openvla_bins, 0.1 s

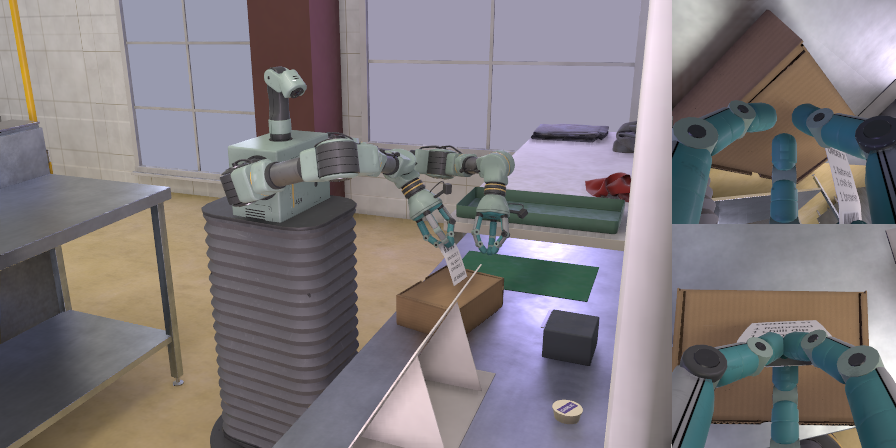R 287 48 1822, 51 85 -12, -83 46 -31, 0, tips 0 -8 146, 6 3 146, -8 6 145. L 421 69 1932, -13 98 -15, 67 -3 -74, 14, tips 0 15 146, 13 -7 147, -13 -7 147. Base. Camera 846, -3 -95 -32

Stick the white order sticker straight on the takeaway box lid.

128 128 128 128 128 128 0 128 128 128 128 128 128 128 128 128 128 128 128 128 128 128 25 128 128 128 128 128 128 128 128 128 128 128 128
